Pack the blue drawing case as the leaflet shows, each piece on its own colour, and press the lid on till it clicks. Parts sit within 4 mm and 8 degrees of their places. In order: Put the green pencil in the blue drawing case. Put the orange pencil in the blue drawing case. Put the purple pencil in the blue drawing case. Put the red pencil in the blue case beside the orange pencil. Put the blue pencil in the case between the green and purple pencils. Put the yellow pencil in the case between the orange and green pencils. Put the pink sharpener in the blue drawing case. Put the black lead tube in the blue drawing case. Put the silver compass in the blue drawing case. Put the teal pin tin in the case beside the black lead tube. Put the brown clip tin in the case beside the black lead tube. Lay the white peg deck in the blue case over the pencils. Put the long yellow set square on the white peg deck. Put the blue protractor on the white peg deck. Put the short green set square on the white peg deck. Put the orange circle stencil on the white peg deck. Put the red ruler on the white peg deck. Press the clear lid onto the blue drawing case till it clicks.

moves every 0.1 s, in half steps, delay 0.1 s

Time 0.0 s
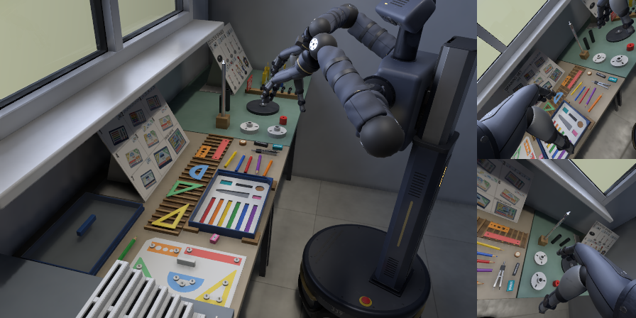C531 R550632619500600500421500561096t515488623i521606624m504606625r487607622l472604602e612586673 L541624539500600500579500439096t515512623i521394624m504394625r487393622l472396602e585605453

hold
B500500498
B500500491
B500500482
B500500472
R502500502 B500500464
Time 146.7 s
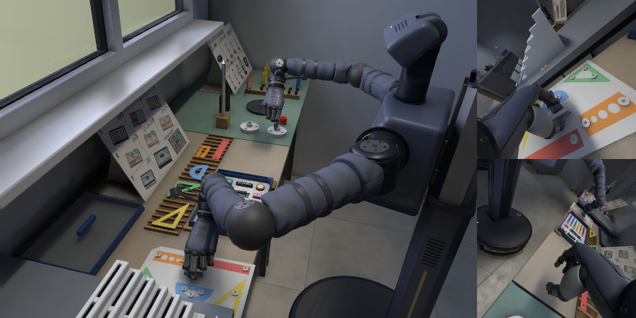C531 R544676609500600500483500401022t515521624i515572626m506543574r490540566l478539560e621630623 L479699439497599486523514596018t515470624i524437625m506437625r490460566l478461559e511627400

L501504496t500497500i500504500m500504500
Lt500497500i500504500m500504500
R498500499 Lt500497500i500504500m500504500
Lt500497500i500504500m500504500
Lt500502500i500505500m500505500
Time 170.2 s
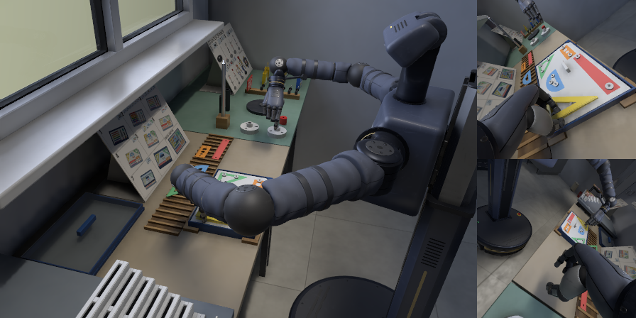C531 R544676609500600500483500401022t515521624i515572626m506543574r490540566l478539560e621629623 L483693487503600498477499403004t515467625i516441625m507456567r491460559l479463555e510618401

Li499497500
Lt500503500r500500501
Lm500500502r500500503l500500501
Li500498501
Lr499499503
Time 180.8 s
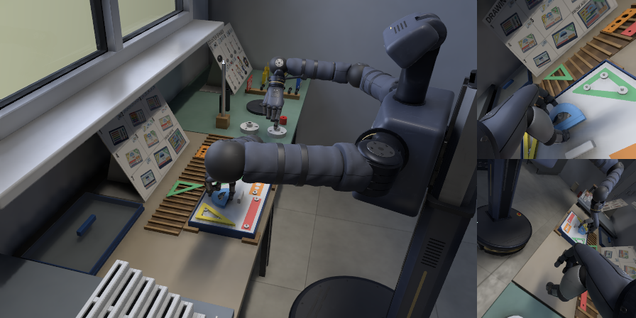C531 R544676609500600500483500401022t515521624i515572626m506543574r490540566l478539560e621630623 L492693514501600498597499474036t515491625i515424625m506456566r491460559l480461554e498614436

Lt500497500i500503500
Lt500501500i500501500
Lt500502500i500498500
Lt500503500i500497500
Lt500503500i500496500
Lt500503500i500496500
Lt500499500
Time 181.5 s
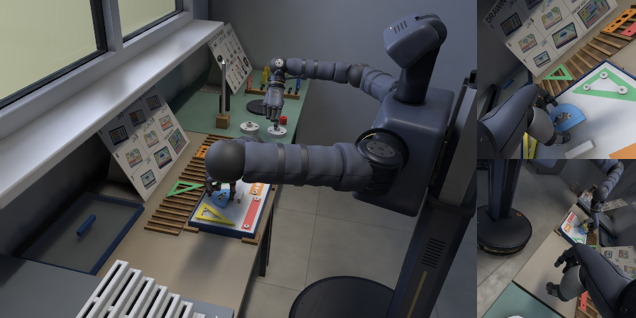C531 R544676609500600500483500401022t515521624i515572626m506543574r490540566l478539560e621630623 L492693514501600498597499474041t515494625i515422625m506456566r491460559l480461554e498614436

Lt500497500i500497500
hold
hold
L500496500
L500490500
L500476500i500497500m500500502r500500502l500500501
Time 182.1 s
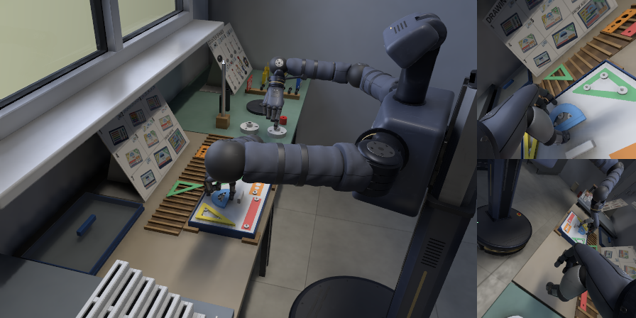C531 R544676609500600500483500401022t515521624i515572626m506543574r490540566l478539560e621630623 L492693514501600498597498474041t515493625i515418625m506456566r491460559l480461554e498613436

L502462500502500500500m500501505r500500503l499500503
L502460500502500501500m500500506r499500504
L500466498502500501500t500499500m500500505r499499503l500500503e503478489
L500478498m500500503r499499503
Lm500500502r500500502l500500502
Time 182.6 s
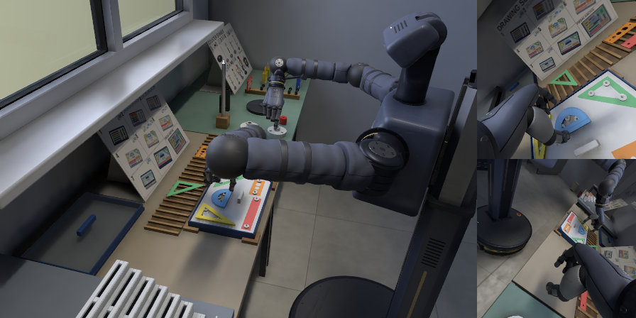C531 R544676609500600500483500401022t515521624i515572626m506543574r490540566l478539560e621629623 L492684514500600499597500474042t515492625i515415625m506456573r490460564l479461558e499609433

Lr500500502
hold
hold
L484502508t500493500i500509500
L463504518500500502500t500490500i500513500
L443510527t500490500i500512500
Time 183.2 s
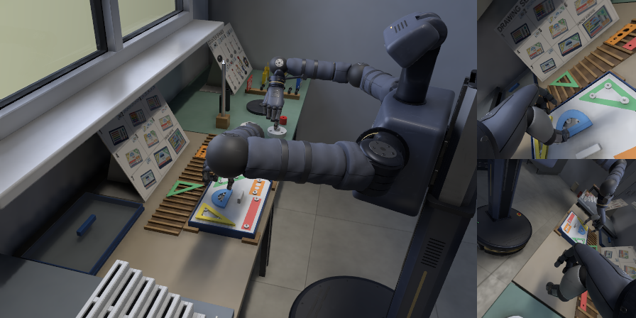C531 R544676609500600500483500401022t515521624i515572626m506543574r490540566l478539560e621629623 L489684515500600499597500474036t515489625i515420625m506456574r490460566l478461559e499609433

L425512536502500501500t500491500i500512500e496506526
L415512540503500503500t500491500i500505500
L415512540t500491500i500505500
L417514540501498504500t500498499i500504499
L421512539t500495498i501509498m500500497r500500497l501499498e499514544
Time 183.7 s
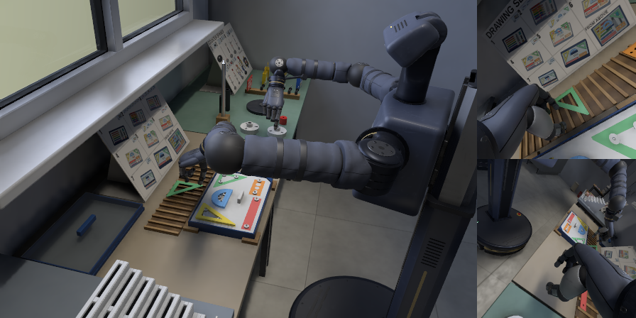C531 R544676609500600500483500401022t515521624i515572626m506543574r490540566l478539560e621629623 L468687525499600500597501475015t515475625i515432625m506456574r490460566l478461559e498612441

L434514531503500503500t500498500i500501500m500500501r500500501l501500500e500512539
L446514524t500494499i500503499m500500499r500500499l500500499
L467518515501500504500t500494499i500502499m500500497r500500497l500500498
L485518508t500501500i500500501m500500501r500500501l500500501
L496512501t500503501i500496501
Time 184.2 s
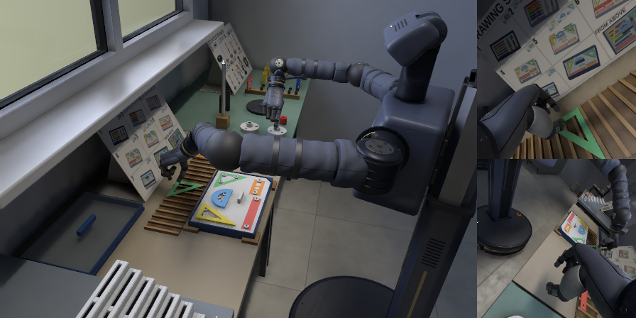C531 R544676609500600500483500401022t515521624i515572626m506543574r490540566l478539560e621629623 L454692532496600501597504475006t515468623i516438624m506457571r490460563l479461557e498616451

Lm500500502r500500502l500500502
Lm500500501r500500501
hold
hold
L500504502
L500510502
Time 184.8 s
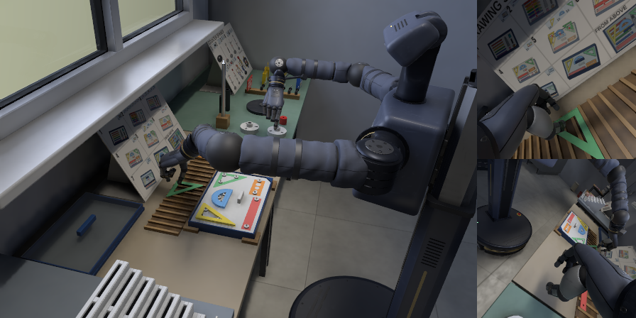C531 R544676609500600500483500401022t515521624i515572626m506543574r490540566l478539560e621629623 L453693532496600501597504475012t515472624i516434625m506457574r490460566l478461559e498617451

L500516500
L500520500
L502520500
L502518500
L500514500
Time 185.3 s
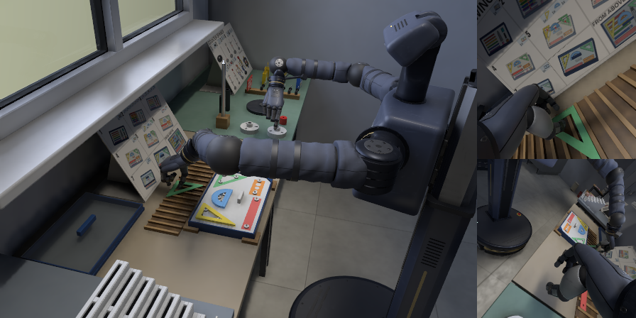C531 R544676609500600500483500401022t515521624i515572626m506543574r490540566l478539560e621629623 L454697533496600501597504475012t515472624i516434625m506457574r490460566l478461559e498620452

L500510500
L500506500
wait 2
Lt500496500i500502500
Lt500495500i500503500
Lt500495500
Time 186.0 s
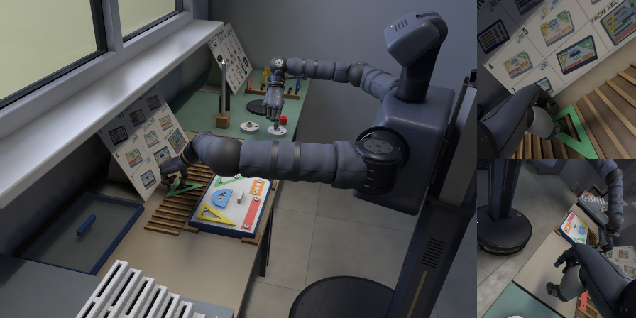C531 R544676609500600500483500401022t515521624i515572626m506543574r490540566l478539560e621629623 L454699533496600501597504475012t515472624i516434625m506457574r490460566l478461559e498621453

Lt500495500i500503501
Lt500495500i500503501
Lt500495500i500504500
Lt500494500i500507500
Lt500494500i500506500
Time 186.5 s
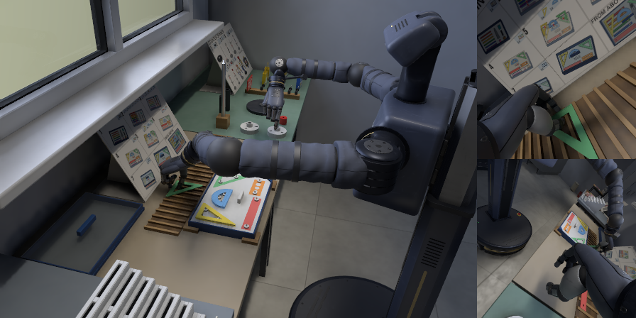C531 R544676609500600500483500401022t515521624i515572626m506543574r490540566l478539560e621629623 L454699533496600501597504475004t515466625i516439626m506457574r490460566l478461559e498621453

Lt500496499i500503499
Lt501492497i501506497m500500498r500500498l501500499
Lt501491497i501507497m500500497r500500497l501500497
Lt501489497i501509498m500500497
Lm500500497r500500497l501500497
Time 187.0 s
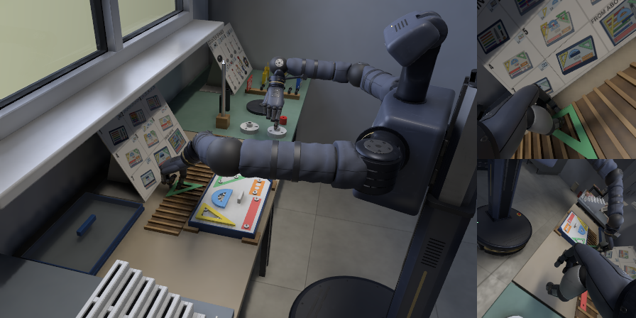C531 R544676609500600500483500401022t515521624i515572626m506543574r490540566l478539560e621629623 L454699533496600501597504475002t515465625i516441626m506457573r490460565l479461558e498621453

Lm500500497r500500497l501500498
Li502509497m500500497l500500498
Lm500500497r500500498l501501499
Lt500494498i501507497
Li501507498
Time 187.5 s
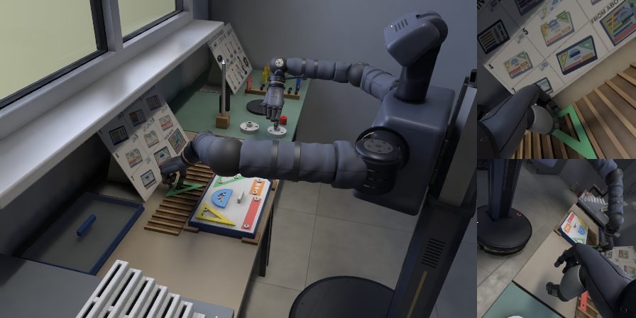C531 R544676609500600500483500401022t515521624i515572626m506543574r490540566l478539560e621629623 L454699533496600501597504475001t515465625i516441626m507457568r490460561l479461555e498621453

hold
hold
hold
hold
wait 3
L500496498
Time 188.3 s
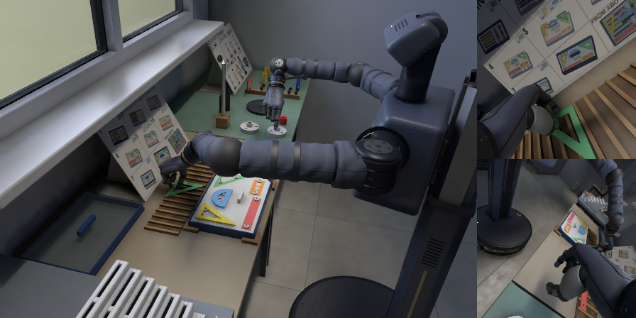C531 R544676609500600500483500401022t515521624i515572626m506543574r490540566l478539560e621629623 L454699533496600501597504475002t515465625i516441626m507457567r490460560l480462555e498621453

L500488498
L500474500
Re498500500 L507462502e499474496
L529456507e501466496
L553456513
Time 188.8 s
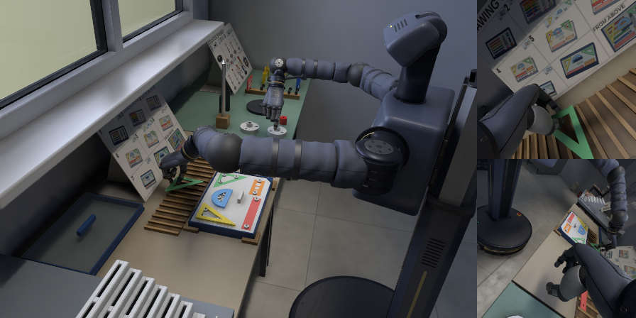C531 R544676609500600500484500401022t515521624i515572626m506543574r490540566l478539560e621629623 L455693533496600501597505475002t514465625i516441626m507457567r490460560l480462555e498618452

L569466518
L575476520
L580486521
L580488521e505484526
L577494519
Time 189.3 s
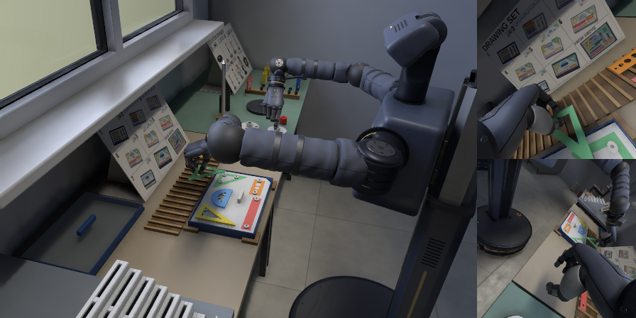C531 R544676609500600500483500401022t515521624i515572626m506543574r490540566l478539560e621629623 L475685538496600501597505475002t514465625i516441626m507457567r490460560l480462555e499612453

L573500518
L560510516
L544520511
L526524506
L509522502
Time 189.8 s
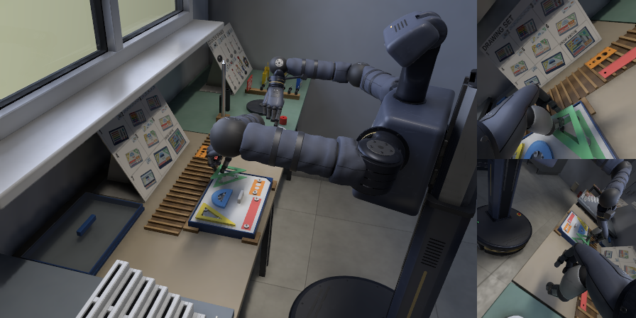C531 R544676609500600500483500401022t515521624i515572626m506543574r490540566l478539560e621629623 L491688542496600501597504475002t514465625i516441626m507457567r490460560l480462555e500612460

hold
L500504500
hold
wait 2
L500502500498494499500
L500504500498490499500e505496519
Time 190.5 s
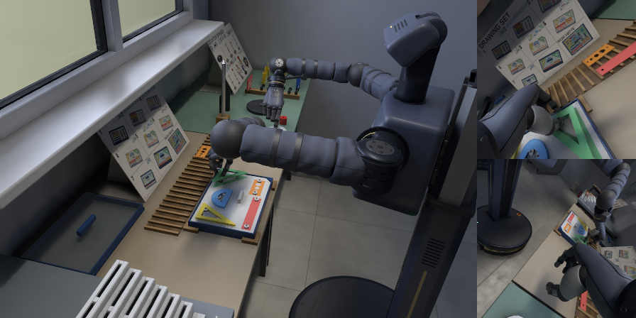C531 R544676609500600500483500401022t515521624i515572626m506543574r490540566l478539560e621629623 L491690542496600501597504475002t514465625i516441626m507457567r490460560l480462555e500614461

L500508502498490500500
L498510500498494500500
L500514500
L500512498
hold
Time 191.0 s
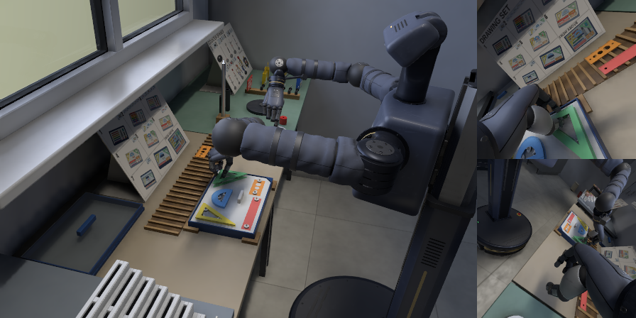C531 R544676609500600500483500401022t515521624i515572626m506543574r490540566l478539560e621629623 L491692543496600499598503481002t514465625i516441626m507457567r490460560l480462555e501615465

hold
hold
R483504496500512500500t500494500i500506500 Lt500497499i500504499
R463508491500524500500 Lt501500500i500501500
R438512485500540500500 Lt500501500i500498500
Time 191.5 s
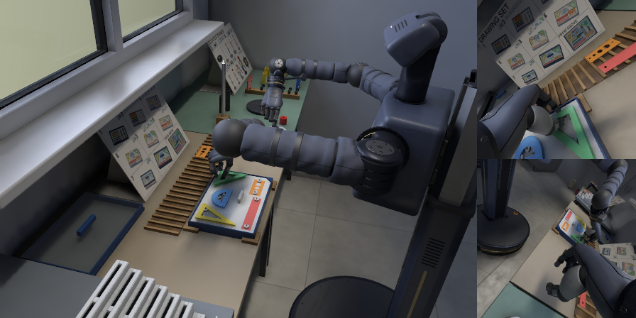C531 R541676608500600500477500403025t515519624i515575626m506544574r490540566l478539560e620629623 L491693542496600499598503481002t514466625i516441626m507457567r490460560l480462555e501615465

R421514481499554502500 Lt500503500i500497500
R412516479499560502500 L500492500t500504500i500496500
R410516480500562502500e469500491 L500482498t500506500i499495500m500500502r500500501l500500501
R410518478500562502500e466496490 L497468486500498500500t500503500i499497500m500500504r500500502l500500502
R410516478500562502500e455496487 L492458469i499499499m500500505
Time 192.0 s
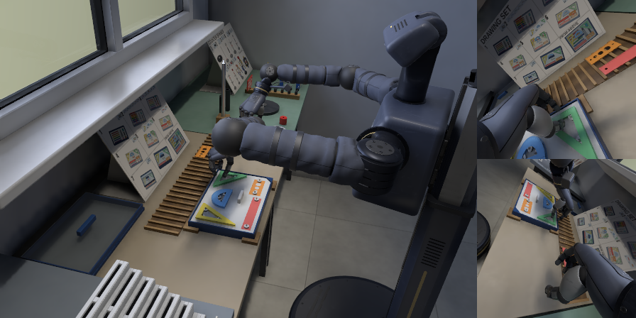C531 R519681603500600499432500427030t515516624i515578626m506544574r490540566l478539560e612631621 L491690542496600499598503481010t514471625i516436626m507457568r491461561l479462555e500614464

R408516478500562502500e454496483 L482462439500500498500t501499499m500500505r500500502l500500502
R408516478501562504500e445492479 L474472414t501499500m500500502r500500502
R407518476501562504500 L471480402501500498500m500500502r500500502l500500502
R408516478500562502500 L473482402
R412516479500562502500 L473482404500500498500r500500502e509486392
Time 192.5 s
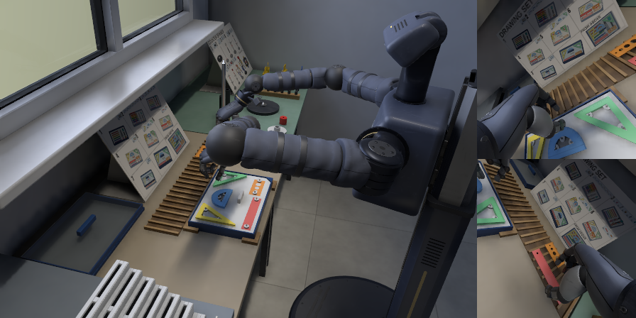C531 R493686597499600499403499477031t515516624i515578626m506544574r490540566l478539560e597629615 L485682522497600500598502482010t515471625i515435625m507457573r491461564l479462558e498608444

R416514480503558503500 L471484404499500496500l500499501e517488397
R430516483503550503500 L472482406r499499501e524494399
R443516486500540502500 L474484408l500499501e530498399
R465518492500524502500 L480486421500500498500
R485520498502510501500 L482488437
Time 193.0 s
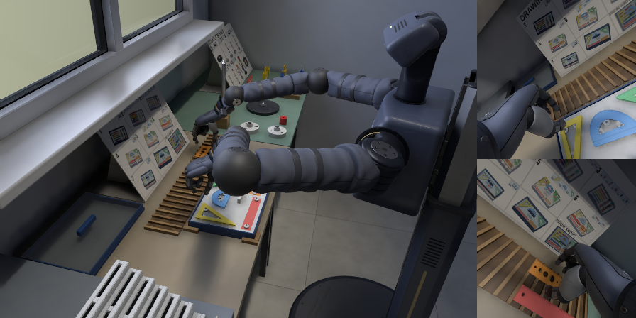C531 R474690593498600500402498522031t515516624i515578626m506544574r490540566l478539560e578629602 L478677496499600500598501482009t515470625i515435625m507457574r490460566l479461559e504606415

R496514501 L487492456
R500506502500502500500 L493494471
L497496486
R500500498 L499498496
hold
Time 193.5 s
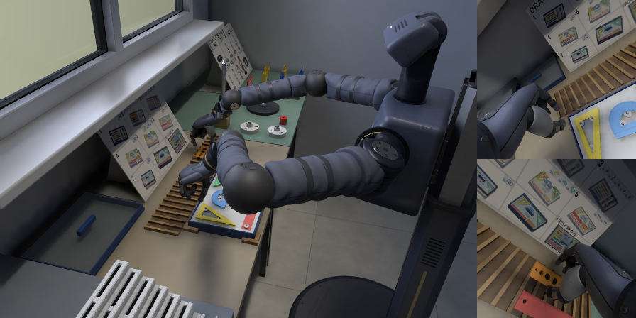C531 R473693593498600500403498525031t515516624i515578626m506544574r490540566l478539560e576630599 L475676487500600500598500482009t515470625i515435625m507457574r490460566l479461560e509608404

L500500500
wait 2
R500504502
R503510503
R502516501 L500500502502500500500
R500520502
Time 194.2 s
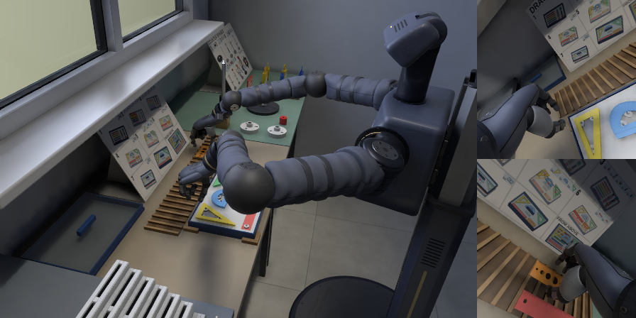C531 R473694593498600500403498525031t515516624i515578626m506544574r490540566l478539560e576631599 L475676487500600500598500482009t515470625i515435625m507457574r490460566l479461560e509608404

R500520500
R500518500502502500500
R500514500
R500510500500500500500
hold
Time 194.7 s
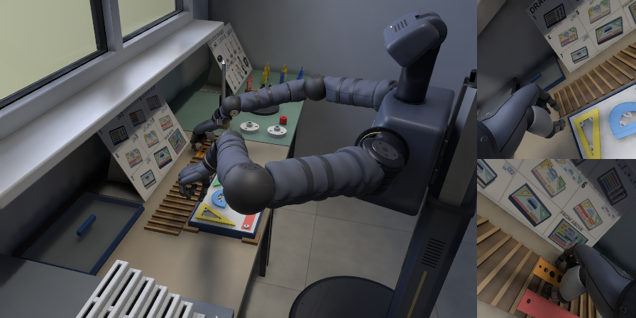C531 R473699593498600501403498526031t515516624i515578626m506544574r490540566l478539560e576633598 L475676487500600500598500482009t515470625i515435625m507457574r490460566l479461560e509608403

hold
R500500502
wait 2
R502500500t500505500i500495500
Ri500494500
R500500500t500505500i500494500
Rt500504500i500494500
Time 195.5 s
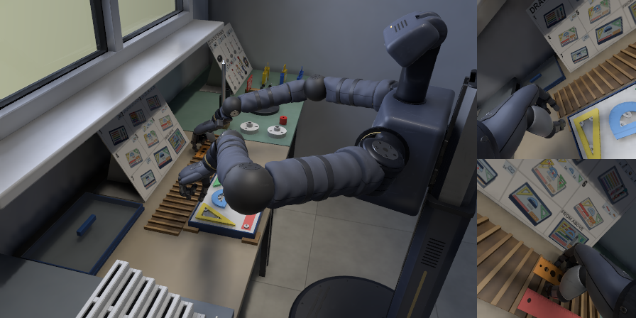C531 R474699593498600501403498526025t515519624i515574626m506544574r490540566l478539560e576634598 L475676487500600500598500482009t515470625i515435625m507457574r490460566l479461560e509608403

Rt500504500i500494500
Rt500504500i500493500
Rt500503500i500496499r500500499l501500499
Rt500507499i501492498m500500497r500500497l501501498
Rl501500497
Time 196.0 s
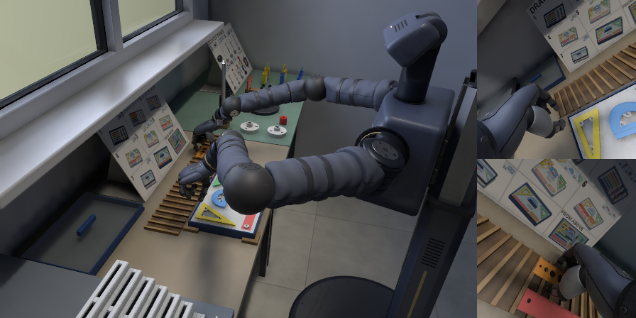C531 R473699593498600501403498525022t515520625i515570626m506544574r490540566l479539559e576634598 L475676487500600500598500482009t515470625i515435625m507457574r490460566l479461560e509608403

Rt501510498i501491498m500500497r500500497
Rm500500497r500500497l500500497
Rm500500497r500500497
hold
Rm500500497r500500498l501499499
Rt500506499i500493499m500500498
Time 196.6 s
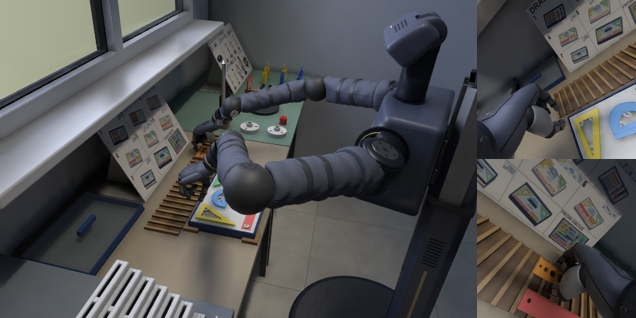C531 R473699593498600501403498525021t515521624i515569626m506544568r490540561l479539555e576634598 L475676487500600500598500482009t515470625i515435625m507457574r490460566l479461560e509608403

hold
hold
Ri501492498
hold
hold
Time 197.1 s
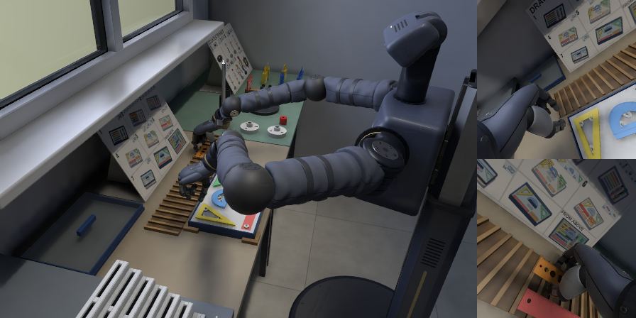C531 R473699593498600501403498525021t515521624i515569626m506544567r490540560l479538554e576634598 L475676487500600500598500482009t515470625i515435625m507457574r490460566l479461560e509608403

hold
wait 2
R500494500
R500484500
R502470500
R506460492
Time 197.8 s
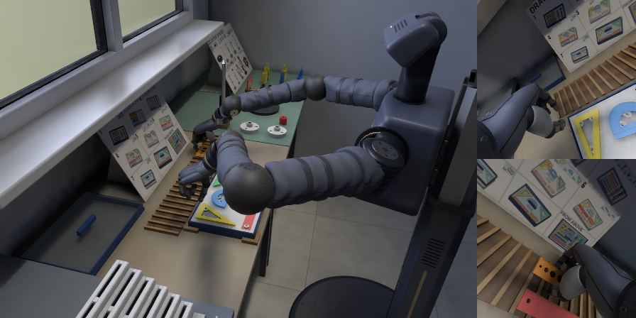C531 R473698593498600501403498526021t515520624i515569625m506544567r490540560l479538554e576633598 L475676487500600500598500482009t515470625i515435625m507457574r490460566l479461560e509608403

R520458474e513468519
R538460453
R549472440
R551484435
R553492433
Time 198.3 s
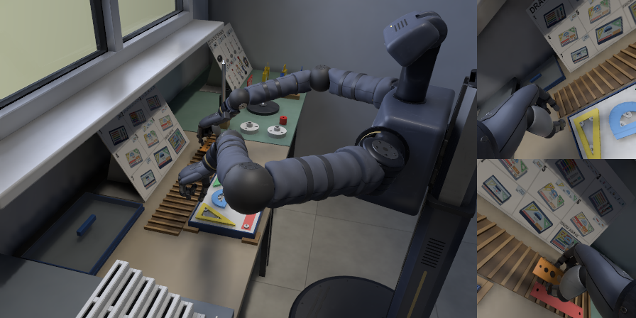C531 R481688584498600501403497526021t515520624i515569625m506544567r490540560l479538554e581626604 L475676487500600500598500482009t515470625i515435625m507457574r490460566l479461560e509608404

R553494433e513492511
R553494433e508490508
R553494433e503494503
R553496433e500500500
R553494433e498494499
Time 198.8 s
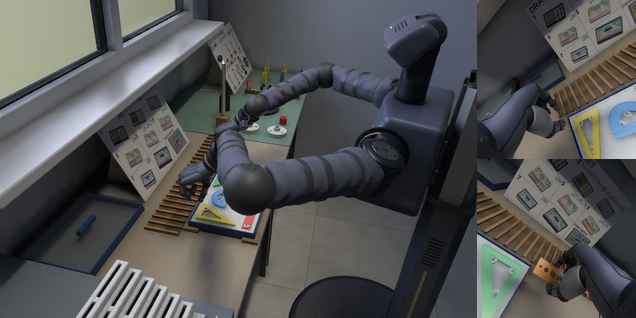C531 R495686565498600501403497526021t515520624i515569625m506544567r490540560l479538554e584625607 L475676487500600500598500482009t515470625i515435625m507457574r490460566l479461560e509608403

R554498430
R552494431
R551494433
R551496433
R551500433e476498479
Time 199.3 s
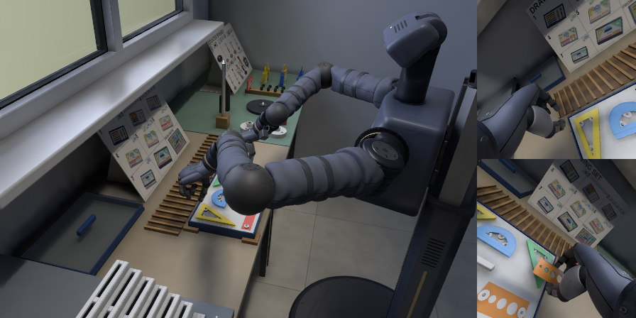C531 R510684547498600501403498526021t515520624i515569625m506544567r490540560l479538554e582625605 L475676487500600500598500482009t515470625i515435625m507457574r490460566l479461560e509608403

R550504438
R540512448
R529522461
R517526479 L500500500
R506524492
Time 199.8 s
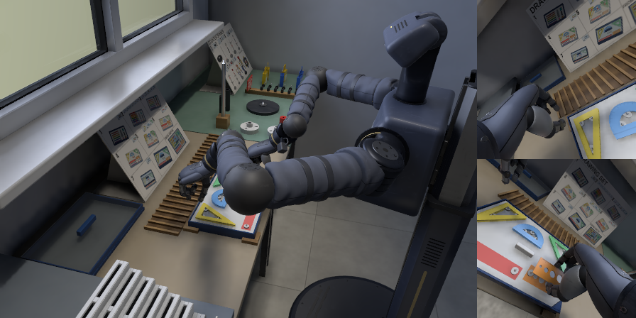C531 R522687531498600501403498526021t515520624i515569625m506544567r490540560l479538554e576627600 L475676487500600500598500482009t515470625i515435625m507457574r490460566l479461560e509608403

R501514498
hold
hold
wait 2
R500502502499498502500
R500506502497496503500
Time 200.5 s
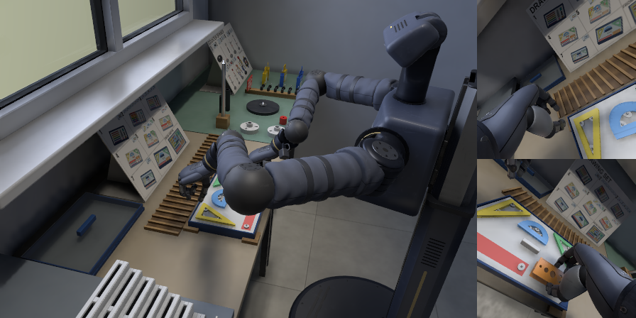C531 R523690530498600501403498525021t515520624i515569625m506544567r490540560l479538554e576630599 L475676487500600500598500482009t515470625i515435625m507457574r490460566l479461560e509608403

R502510501497498503500
R502512501
R500512502
R498510500
R500506500
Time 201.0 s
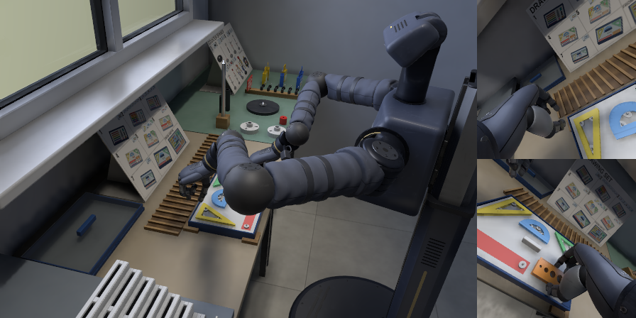C531 R523693531496600499403497524021t515520624i515569625m506544567r490540560l479538554e578632600 L475676487500600500598500482009t515470625i515435625m507457574r490460566l479461560e509608403

hold
hold
Rt500505499i501495499
Rt500502500i500498500
Rt500499500i500501500
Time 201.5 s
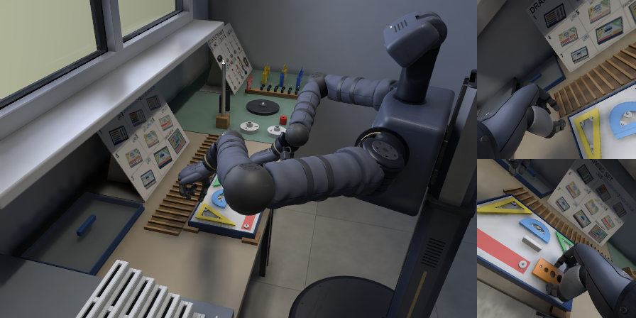C531 R523693531496600499403497524021t515520624i515569625m506544567r490540560l479538554e578632600 L475676487500600500598500482009t515470625i515435625m507457574r490460566l479461560e509608403

Rt500498500i500502500
Rt500496500i500503500
Rt500495500i500504500
hold
Rt500496500
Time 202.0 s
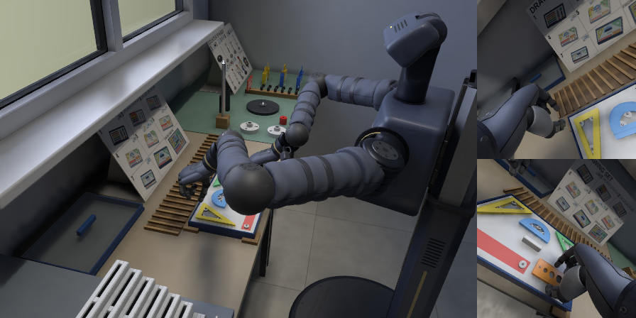C531 R523693531496600499403497524026t515517624i515573626m506544567r490540560l479538554e578632600 L475676487500600500598500482009t515470625i515435625m507457574r490460566l479461560e509608403

hold
hold
Rt500498500
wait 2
R500494500
R500484500
R500468500t500503500i500502500m500500502r500500502l500500501e499476504
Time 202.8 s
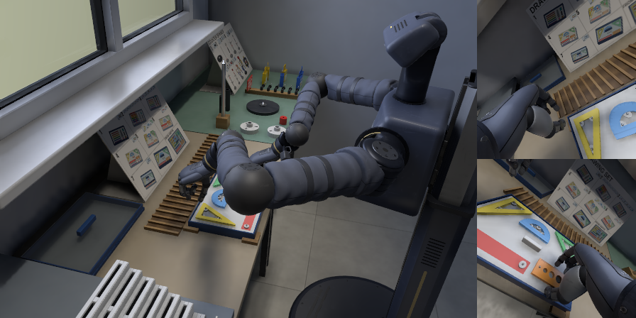C531 R523693531496600499403497524031t515513624i515575626m506544567r490540560l479538554e578632600 L475676487500600500598500482009t515470625i515435625m507457574r490460566l479461560e509608403

R500458500501498498500t500504500m500500505r500501503l500500503e496468501
R500462500m500500506r500500504e495472497
R500472498501500496500r499501503l500500503
R500486500m500500503r500500502l500501503
R500496500t500501500r500500502l500500501
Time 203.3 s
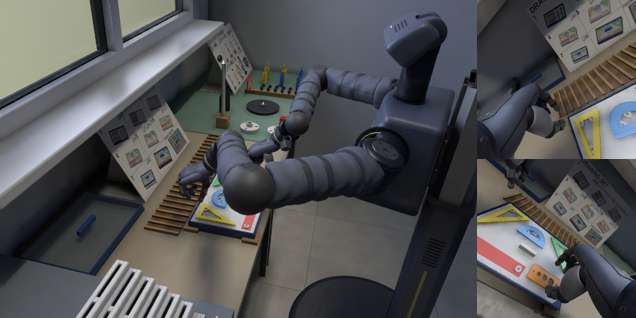C531 R523684531499600500403499524029t515516624i515577626m506543573r490540564l479539558e577625600 L475676487500600500598500482009t515470625i515435625m507457574r490460566l479461560e509608403

Rr500500502l500501501
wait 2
Lt500504501i500494502m499500505
Lt500517502i499481502m498495523
Lt500531501i505468501m498473544
Lt500536498i505468498m500451544
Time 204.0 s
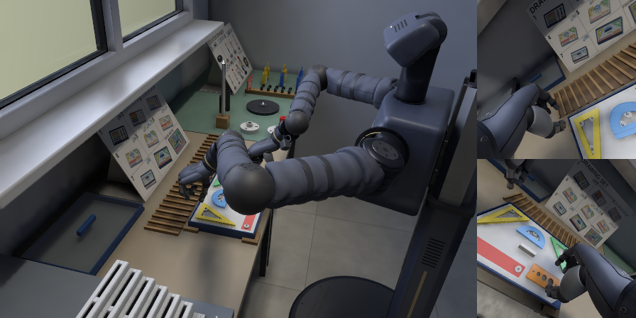C531 R523684531499600500403499524028t515517624i515577626m506543574r490540566l479539559e577625600 L475676487500600500598500482018t515475626i515428627m505457581r490460566l479461560e509608403

Lt500526496i504479497m501443527
Li505490498m501465508
Lm501480500
hold
Lt500501500
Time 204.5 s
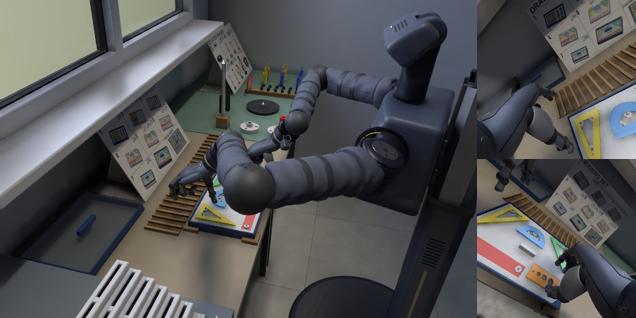C531 R523684531499600500403499524028t515517624i515577626m506543574r490540566l479539559e577625600 L475676487500600500598500482096t515511623i523396625m506398626r490460566l479461560e509608403

Lm500499500
hold
R495500512t500502500i501497500 Lt500488501i500508500m500509500
R485502531t500506499i501492499m500500498r500500498l500500498 Li500512500m500512500
R474504552t500501500i500497500m500500501r500499500l501500500 Lt500488501i500512500m500512500
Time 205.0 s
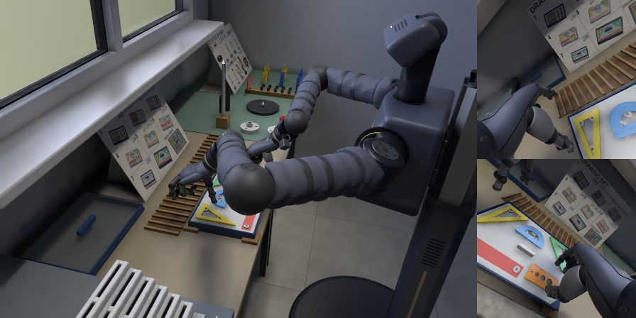C531 R522684532499600500403499524027t515518624i515575626m506543574r490540566l479539559e577625601 L475676487500600500598500482092t515506624i523401626m506398625r490460566l479461560e509608403

R462506576t500506499i500494499m500500499r500500499l500500499 Lt500488500i500511500m500512500
R455508592t500500501i500502500m500500501r500500501l500500501e541496533 Lt500487500i500513500m500512500
R453508597500502502500e541492533 Lt500488500i500512500m500512500
R452508595e533494525 Lt500489500i500512500m500512500
R452508595t500499500e530498521 Lt500490500i500512500m500512500
